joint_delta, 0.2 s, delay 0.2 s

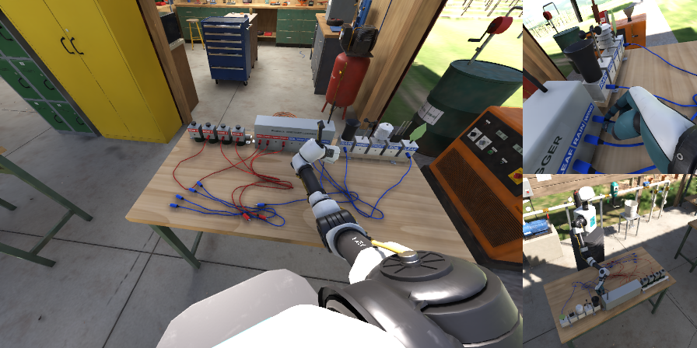R joints 28 21 61 -33 -68 140, 558 -564 64, 68 -33 -65, -50 -86 -9, 0, tips 14 37 124, 16 55 126, 7 44 66, -10 41 58, -21 41 53. Torso joints 395. Base. Head -22 48. Camera 66 -32 635, 61 -25 -75, -37 -93 0

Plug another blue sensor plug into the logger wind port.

R513499480496516504500t502508498i502491497m500500502r499500501l501500502
